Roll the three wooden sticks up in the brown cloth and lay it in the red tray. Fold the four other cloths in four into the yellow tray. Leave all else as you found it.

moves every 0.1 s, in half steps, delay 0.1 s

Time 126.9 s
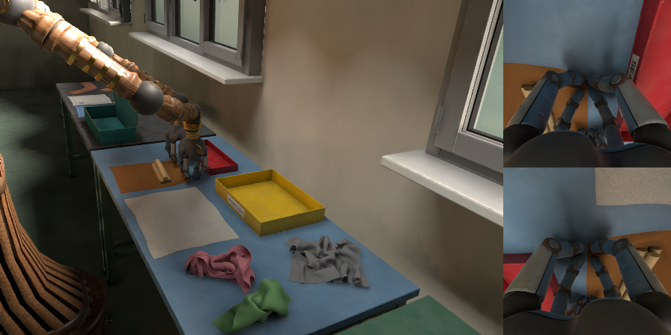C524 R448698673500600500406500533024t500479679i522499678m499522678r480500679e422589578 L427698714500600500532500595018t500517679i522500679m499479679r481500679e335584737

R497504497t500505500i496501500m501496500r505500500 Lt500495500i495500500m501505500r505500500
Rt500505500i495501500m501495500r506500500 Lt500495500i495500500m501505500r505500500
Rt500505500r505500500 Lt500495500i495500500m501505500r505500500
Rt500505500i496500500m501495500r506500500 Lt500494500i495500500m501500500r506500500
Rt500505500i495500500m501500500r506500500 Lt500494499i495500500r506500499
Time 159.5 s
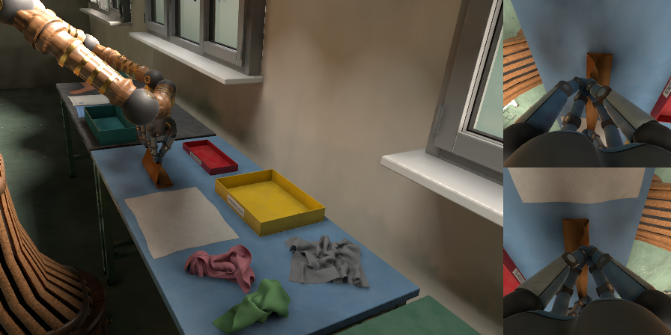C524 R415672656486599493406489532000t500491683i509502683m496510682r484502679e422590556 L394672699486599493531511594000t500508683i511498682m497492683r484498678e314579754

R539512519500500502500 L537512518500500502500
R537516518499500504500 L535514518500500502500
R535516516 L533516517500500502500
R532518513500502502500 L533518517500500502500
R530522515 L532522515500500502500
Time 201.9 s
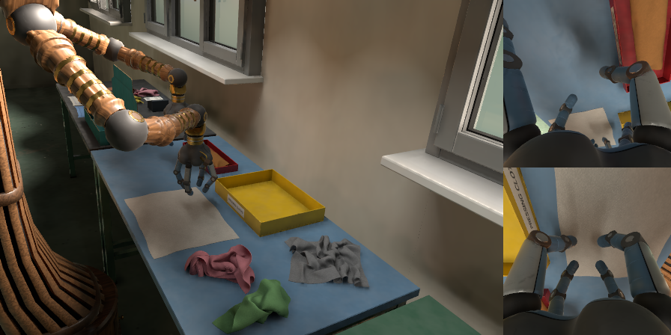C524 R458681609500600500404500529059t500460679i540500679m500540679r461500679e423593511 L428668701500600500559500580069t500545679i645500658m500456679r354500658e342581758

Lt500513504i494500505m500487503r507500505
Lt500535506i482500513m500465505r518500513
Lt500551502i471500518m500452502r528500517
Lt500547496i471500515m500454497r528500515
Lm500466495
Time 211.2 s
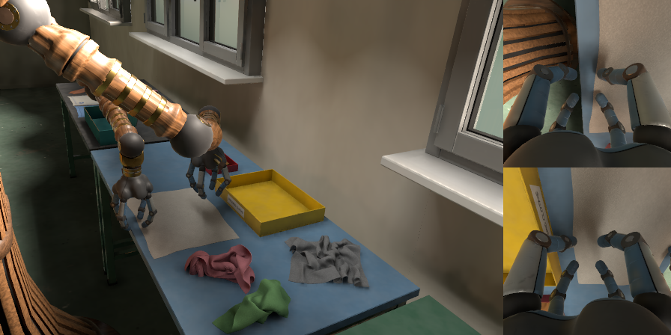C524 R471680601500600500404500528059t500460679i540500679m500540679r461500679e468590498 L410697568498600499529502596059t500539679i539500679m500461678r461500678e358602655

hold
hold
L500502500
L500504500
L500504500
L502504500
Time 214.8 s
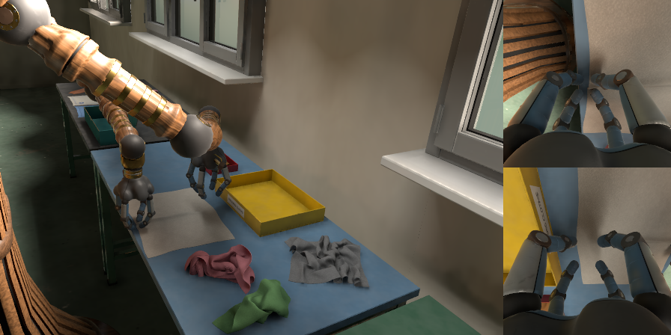C524 R471680601500600500404500528059t500460679i540500679m500540679r461500679e468590498 L411698568498600499528501596028t500523678i522500679m500475679r477500679e358602654

L498504500t500496500i494500499m500505500r504500500
Lt500496501i494500500m500505500r504500501
Lt500497501m500505500r504500501
Lt500496501i495500500m500506500r504500501
Lt500496500i494500500m500506500r505500500
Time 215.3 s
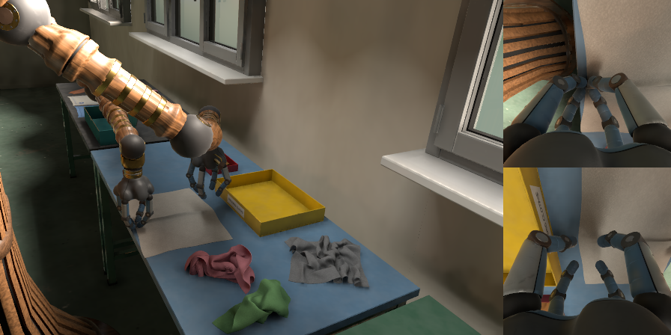C524 R471679601500600500404500528059t500460679i540500679m500540679r461500679e468590498 L411698568498600499528501596014t500516679i514500679m500482679r484500679e358602654

Lt500495500i494500500m500506500r505501500
L497504497t500495500i492500501m500506499r501501500
L497504497t500499499i491500500m500508499
L498504498m501509500
Lm501510500
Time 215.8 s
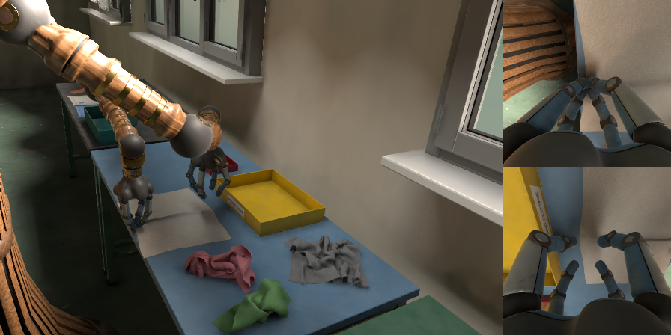C524 R471680601500600500404500528059t500460679i540500679m500540679r461500679e468590498 L411698568498600499528501596006t500513680i507500682m499488681r485499681e358602654

L498504500t500496498m501510498r505500498
Lt500492497i489498495m501509493r509500496
L498504500t500488494i484497492m501513489r513499493
Lt500488494i483497491m502515488r514499492
Li483498491r514500492
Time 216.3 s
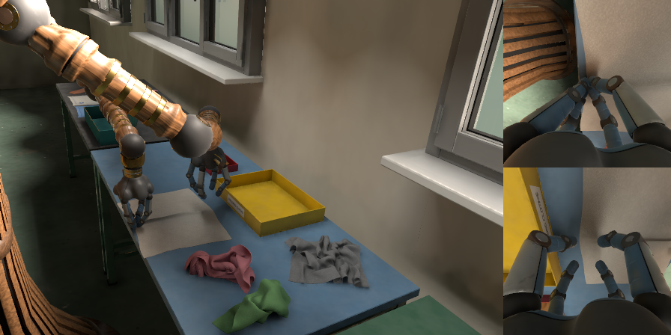C524 R471680601500600500404500528059t500460679i540500679m500540679r461500679e468590498 L411698568498600499528502596004t500514680i507502682m498490682r486500680e358602654

Lm502517490
L498502500
hold
hold
L498504498
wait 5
L498502500
hold
hold
L498504500
hold
hold
hold
L498496498
L498494498
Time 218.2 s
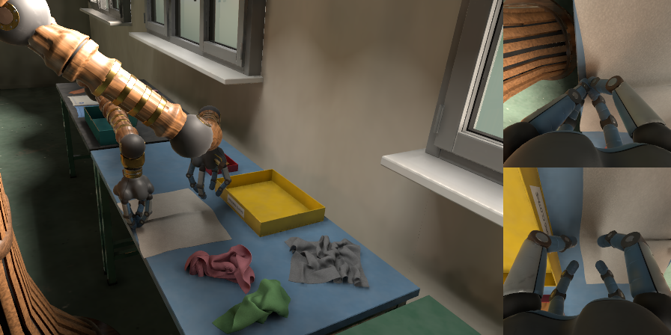C524 R471680601500600500404500528059t500460679i540500679m500540679r461500679e468590498 L411698568498600499528502596004t500513680i506501682m498489681r486500680e358602654

L497490497
L495486495
L493488494502502498500
L491492494
L489494494500500498500
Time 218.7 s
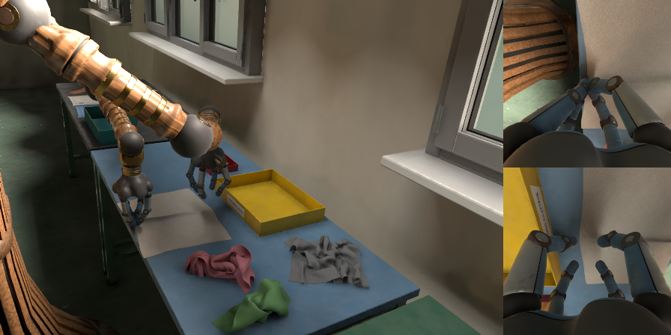C524 R471679601500600500404500528059t500460679i540500679m500540679r461500679e468590498 L410695568499600499529501596004t500513680i506501682m498489681r486500680e359601655

L487494493
L489496494500500498500
L491498496
hold
hold
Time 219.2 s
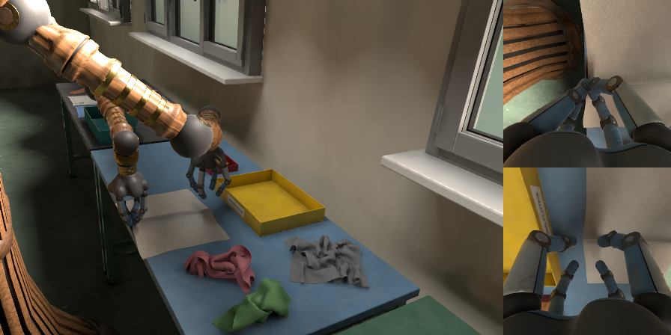C524 R471679601500600500404500528059t500460679i540500679m500540679r461500679e468590498 L407694566500600500529500596004t500513680i506501682m498489681r486500680e358602655

hold
R502508500
R505516503
R507524506
R509530506500500498500
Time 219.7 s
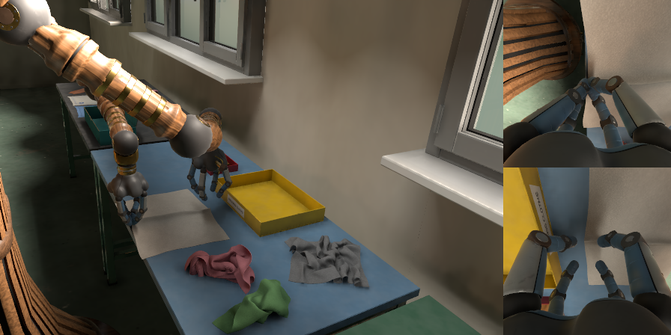C524 R472682601500600500404500529059t500460679i540500679m500540679r461500679e467591499 L407694566500600500529500596004t500513680i506501682m498489681r486500680e358602655

R509532506
R507532506502500498500
R505532503
R504532501
R502530500501500496500
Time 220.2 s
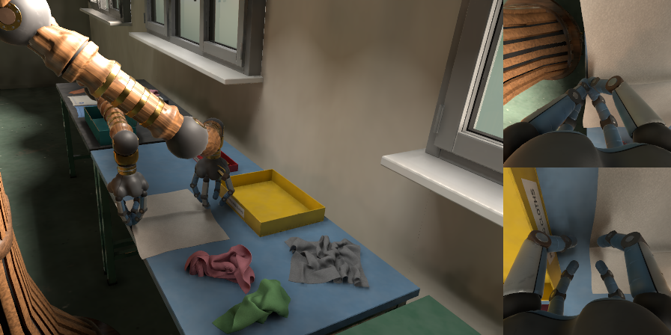C524 R475692603501600500404501528059t500460679i540500679m500540679r461500679e464593503 L407694566500600500529500596004t500513680i506501682m498489681r486500680e358602655

R500526500
R500520498
R498512500
R498506500
hold
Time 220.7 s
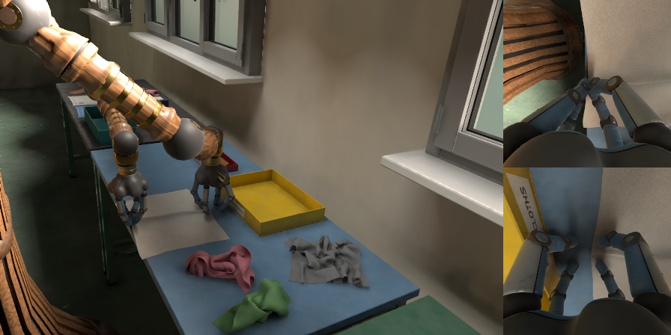C524 R475698604502600500404502528059t500460679i539500679m500539679r461500679e462595505 L407694566500600500529500596004t500513680i506501682m498489681r486500680e358602655

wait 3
R500504498
Ri501499500
Ri501499500m500501501
hold
Rm500502501
hold
hold
Ri501499501
hold
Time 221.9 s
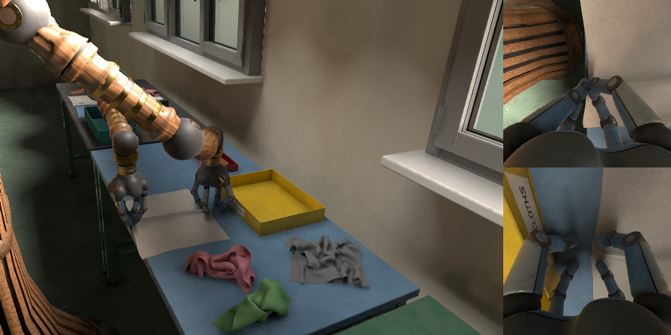C524 R475698604502600500404501528059t500460679i539500679m500539678r461500679e462595505 L407694566500600500529500596004t500513680i506501682m498489681r486500680e358602655

hold
R497502495t500504500i496500500m500496500r505500500
R495502495
R493502494t500504500i496500500r505500500
R493502494t500504500i496500501m500497501r505500500
R493502494t500504500i497500501m500497501r505500500
R491502494t500504500i496500501m500497501r505500500
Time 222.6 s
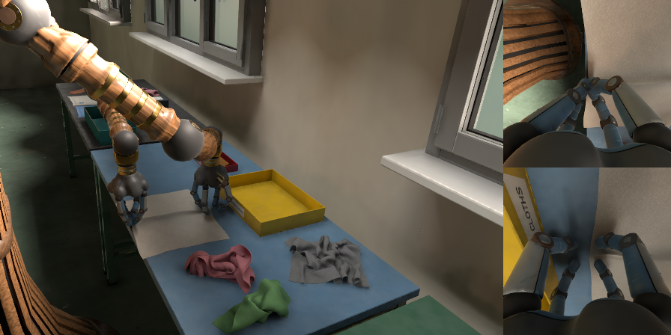C524 R474698603502600500404502528049t500465679i534500678m500534678r466500679e462595504 L407694566500600500529500596004t500513680i506501682m498489681r486500680e358602655

R491502494t500504500i496501500m501496500r505500500
R491502494t500504500i496501500m501496500r505500500
R491502494t500504501i496501501m501496501r505500500
R493502494t500504500i496501501m501497501r505500500
R493502494t500505500i496501501m500497501r506500500
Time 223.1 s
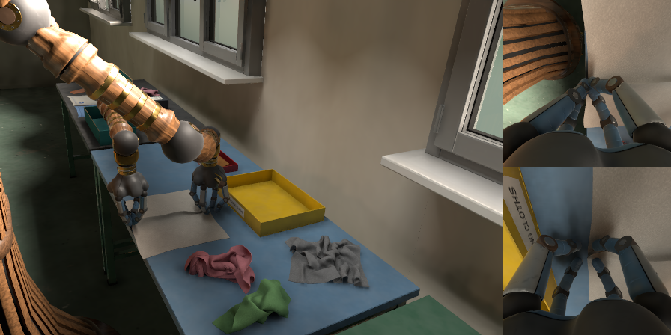C524 R473698602502600500404502528036t500472679i527499678m500527678r474500679e461596502 L407694566500600500529500596004t500513680i506501682m498489681r486500680e358602655

R491502494t500506499i495501500m500496500r506500499
R493502494t500505500i495501500m501496500r506500499
R495502497t500505500i496501500m501496500r505500500
Rt500504500i496500500m501496500r504500500
Rt500505500i496500501m500496501r505500500
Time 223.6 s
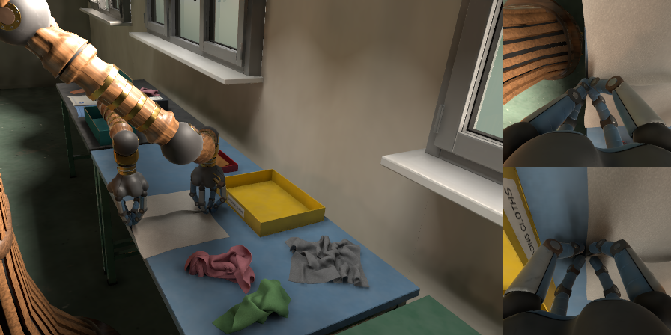C524 R472698601502600500404502528021t500480679i519500678m500521678r482500679e461597502 L407694566500600500529500596004t500513680i506501682m498489681r486500680e358602655

Rt500505500i496500501m500496501r505500500
Rt500505500i496500500m500496500r505500500
Rt500505500i495500500m500495500r506500500
Rt500505500i494501500m500495500r506500499
Rt500505500m500499500r508500499
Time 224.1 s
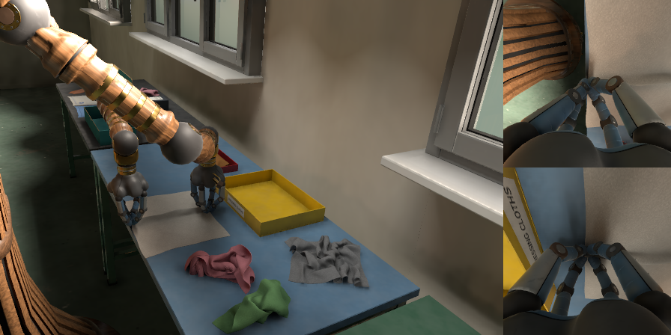C524 R471698601502600500404502528009t500487679i514499679m500516679r487500680e461597502 L407694566500600500529500596004t500513680i506501682m498489681r486500680e358602655

Rt500506500i499501499r509501501
Rt500507499r510501499
Rt500509500r509500498
R497502497t500509497i491500496m500494497r508499496 L500496498
R497492495500500502500t500510493i486500494m500488495r514498493 L503490497
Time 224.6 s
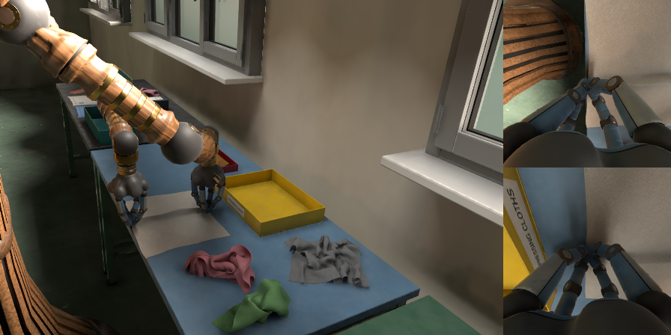C524 R472698601502600501404502529006t500490683i515500680m500516680r492502683e461596501 L407694566500600500529500596004t500513680i506501682m498489681r486500680e358602655

R499478494t500512491i482500492m500484493r520497490 L505480495
R502460490500500502500 L508472493
R505452487499500504500 L510468490
R509454486m500486492 L513466488
R512456484 L513464486
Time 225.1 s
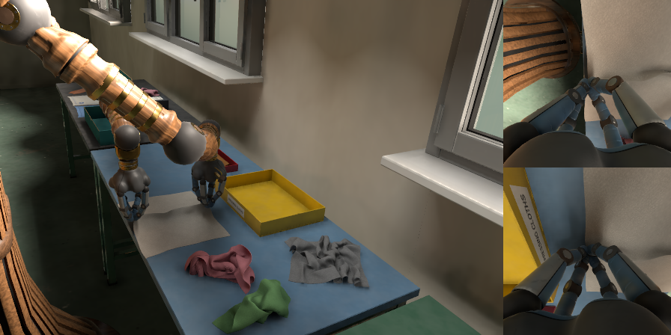C524 R472690599500600500404500529004t500491681i512499681m500514680r492503683e464595498 L409688565500600500529500596004t500513680i506501682m498489681r486500680e360601655

R514458483 L514464484
R514460484 L514466483
R514464483 L514468483
R513470486e514484491 L512472484
R510478490e511486494 L507480487
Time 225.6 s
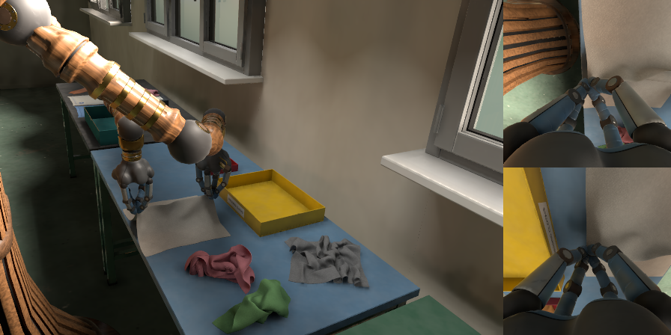C524 R476679595500600500404500529004t500491681i512499681m500514680r492503683e468592492 L414679561500600500529500596004t500513680i506501682m498489681r486500680e365600653

R506488493e506492499 L504486493
R501494496
hold
hold
hold
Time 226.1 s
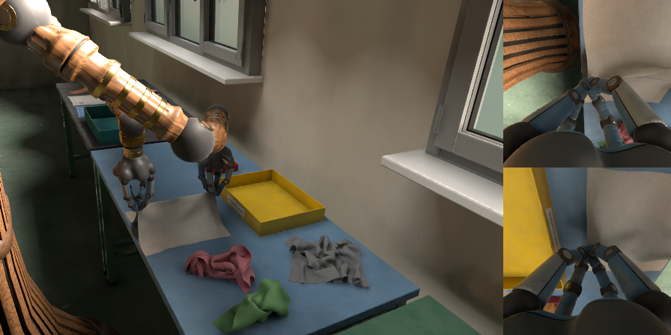C524 R478676594500600500404500529004t500491681i512499681m500514680r492503683e469590491 L415676560500600500529500596004t500513680i506501682m498489681r486500680e367600651

hold
R503490495 L501490494
R506478491 L504478489
R511468486 L508470483
R514462481 L510464480
R515462479 L513462478e521502480
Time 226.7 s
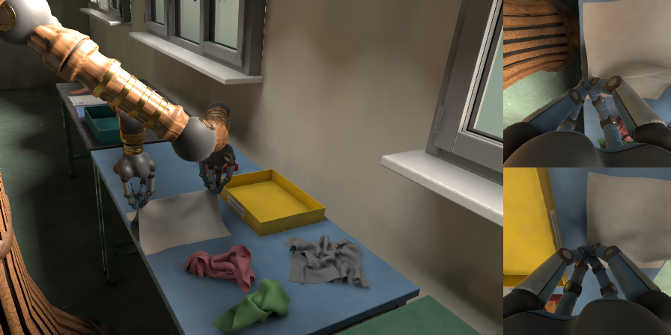C524 R480672592500600500404500528004t500491681i512499681m500514680r492503683e471588489 L416672558500600500529500596004t500513680i506501682m498489681r486500680e369600650

R515462479 L513462478
R517464477 L511464476
R515464477 L513466476
R515466477 L514466474
R515466477 L514466474
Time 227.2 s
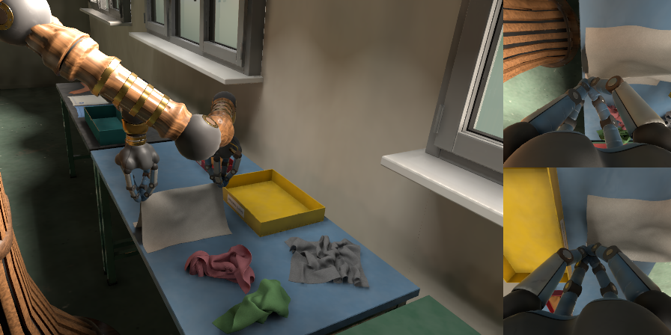C524 R485662586500600500404500529004t500491681i512499681m500514680r492503683e474585482 L421661551500600500529500596004t500513680i506501682m498489681r486500680e376600645

R516468475 L514468474e544478485
R516468473 L516470473e555462489
R518468473 L516470473e550468486
R518470473 L515470470500500500500e548466486
R516472471 L515472470e552458485
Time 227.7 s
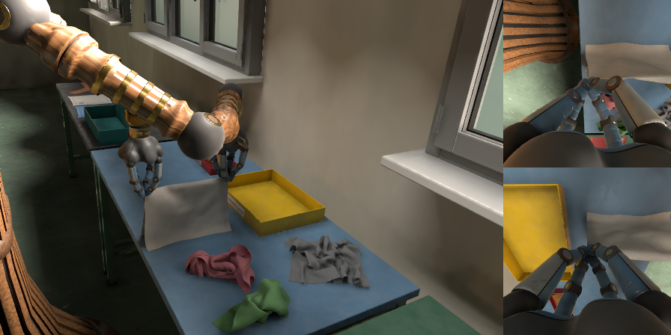C524 R490653579500600500404500529004t500491681i512499681m500514680r492503683e476581475 L425653544500600500529500596004t500513680i506501682m498489681r486500680e388594640

R517472469 L516472471e545468483
R514476472 L516476473e531484480
R511480476 L513478476
R508484481 L510484484
R504488489 L504490489
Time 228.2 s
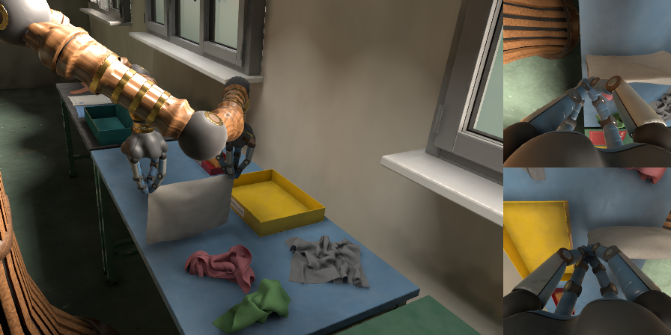C524 R495646571500600500404500528004t500491681i512499681m500514680r492503683e477578468 L431646536500600500529500596004t500513680i506501682m498489681r486500680e399587634

R501494496 L501494494
hold
R498498500
hold
hold
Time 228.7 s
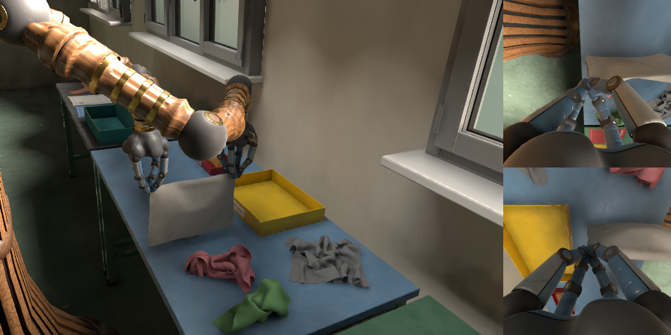C524 R496645569500600500404500529004t500491681i512499681m500514680r492503683e477578466 L432644534500600500529500596004t500513680i506501682m498489681r486500680e401587632

hold
R495498503 L496500501
L493500503
hold
hold
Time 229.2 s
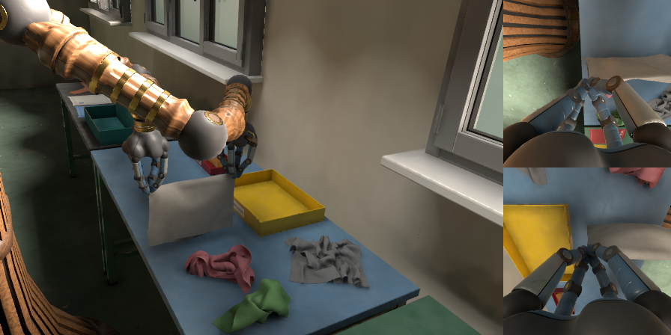C524 R496645569500600500404500529004t500491681i512499681m500514680r492503683e477578467 L431645534500600500529500596004t500513680i506501682m498489681r486500680e401587632

L498498500
hold
hold
hold
hold
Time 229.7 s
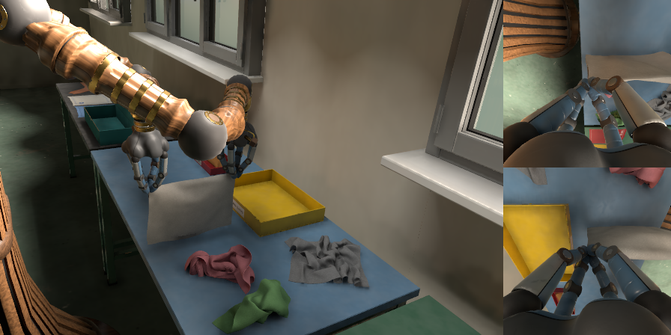C524 R496645569500600500404500529004t500491681i512499681m500514680r492503683e477578467 L431645534500600500529500596004t500513680i506501682m498489681r486500680e401587632

hold
hold
hold
hold
hold
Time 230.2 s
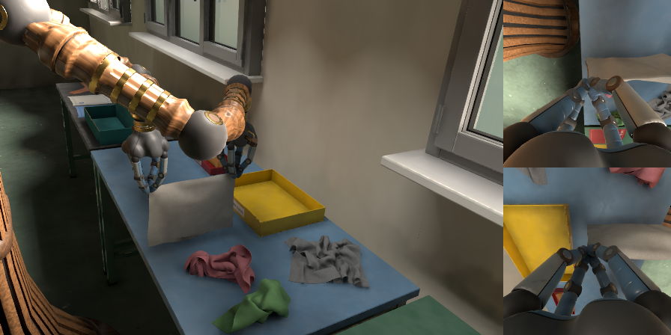C524 R496645569500600500404500529004t500491681i512499681m500514680r492503683e477578467 L431645534500600500529500596004t500513680i506501682m498489681r486500680e401587632

hold
hold
hold
R492500510e505494513 L492502510
R486506519498500498500 L486506519498500498500
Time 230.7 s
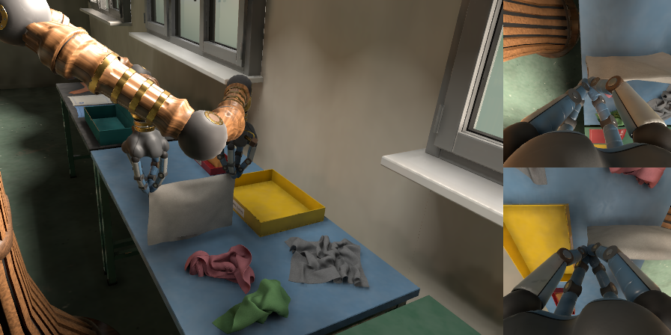C524 R496645569500600500404500529004t500491681i512499681m500514680r492503683e477578467 L431645534500600500529500596004t500513680i506501682m498489681r486500680e401587632

R482512529497500497500 L482512529495500497500
R478514534495500497500 L480516537
R478516536 L480518537497500497500
R478520534497500497500 L479520532495500497500
R481520531495500497500 L479522530494500499500
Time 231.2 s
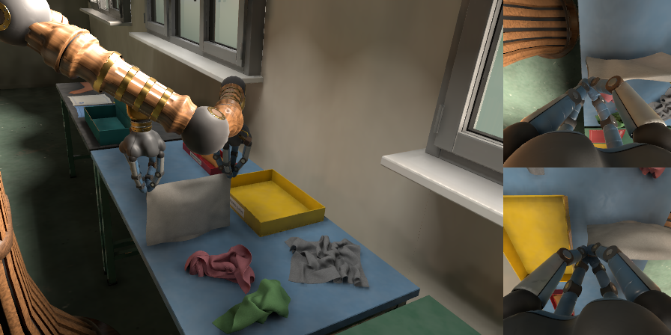C524 R492649577502600497404502529004t500491681i512499681m500514680r492503683e478578475 L427648542502600497529502596004t500513680i506501682m498489681r486500680e392589641

R481522531495500497500 L479522530494500499500
R481524531495498497500 L481524531497500497500
R480526528495498497500 L483526531497500497500
R482528527497500495500 L484528529495500497500
R482528527497502495500 L482530527495500497500
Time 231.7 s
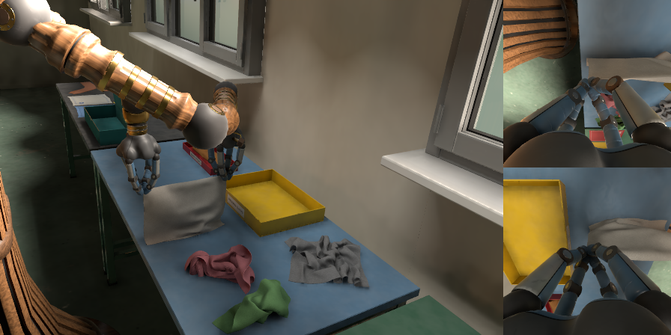C524 R487656585504600491404506527004t500491681i512499681m500514680r492503683e477579488 L423655550504600492529506595004t500513680i506501682m498489681r486500680e380591652

R482528527495500497500 L482530527495500497500
R484530527495500497500 L484530527495500497500
R484530527495500497500 L484532527495500497500
R484530525497500497500e490500547 L482532527495500497500
R484530525497500495500 L484530527495500497500
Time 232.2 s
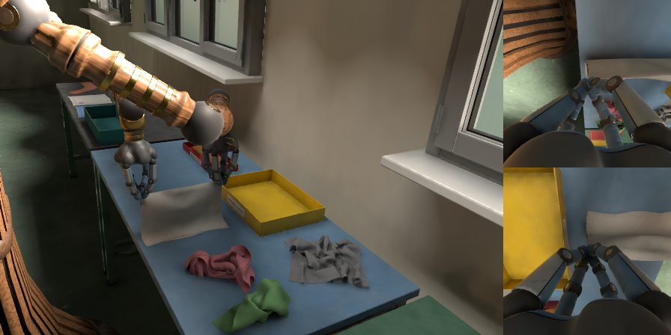C524 R483665593507599486404511528004t500491681i512499681m500515680r492503683e473581499 L418664558508599486529511595004t500513680i506501682m498489681r486500680e366592660

R484528525495500495500 L484528525494500499500
R482528527495500497500 L482528525494498499500
R482528527495500497500 L484530527495498497500
R482528525495500495500 L484530527495500495500
R482528525495500495500 L484530527495502497500
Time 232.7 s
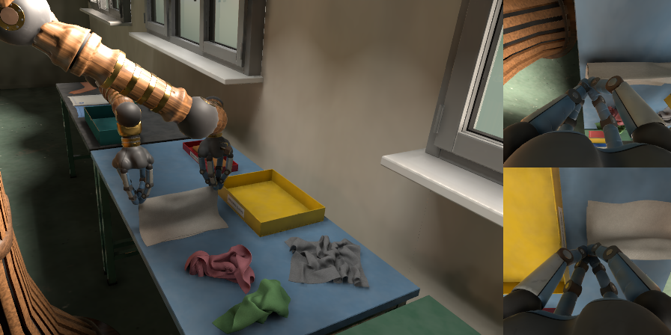C524 R479674601510598480405515527004t500491681i512499681m500515680r492503683e469582512 L414673566510598481529516594004t500513680i506501682m498489681r486500680e354591667

R482530525495498497500 L484530525495500497500
R484530525497498497500 L484530525495500497500
R484528525497500495500 L484528525495500497500
R484526525495500495500 L484528525493500496500
R484526527495500495500 L482528527493500496500
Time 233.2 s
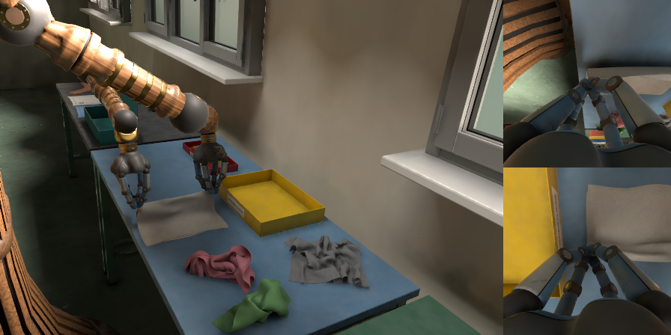C524 R475682608513596475405520526004t500491681i512499681m500515680r492503683e462583526 L410682573514596476530520593004t500513680i506501682m498489681r486500680e343588672

R484526527495500495500 L482528527495500497500
R482526525495500497500 L484526527495500497500
R482524527497500497500 L484524529495500497500
R484522529497500495500 L482524529495500497500
R482522529495498495500 L482524527495500497500
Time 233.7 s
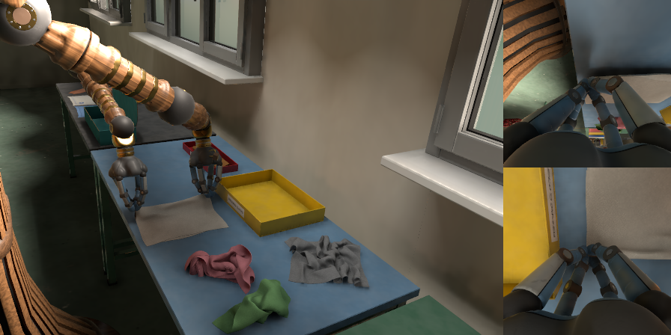C524 R470690617516594469406524525004t500491681i512499681m500515680r492503683e450583542 L406690581517594470531524592004t500513680i506501682m498489681r486500680e332585677

R482518527495498495500 L484520527495500497500
R485514523497500497500 L487516524495500497500e478486510
R488510516498500498500 L488512516
R490506508 L492508510498500500500
R496500501500500498500 L497502503498500500500
